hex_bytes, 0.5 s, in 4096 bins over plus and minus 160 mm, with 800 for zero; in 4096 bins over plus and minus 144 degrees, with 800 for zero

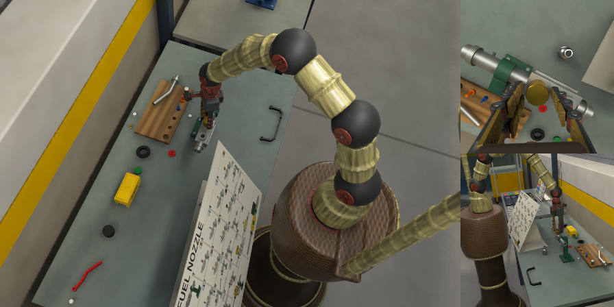R 40 1340 830, 0 100 0, 22 0 -98, 47. Base. Camera 1556, 8 89 45, 100 -9 0

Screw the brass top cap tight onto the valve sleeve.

8027FE803801802635CBA800800800
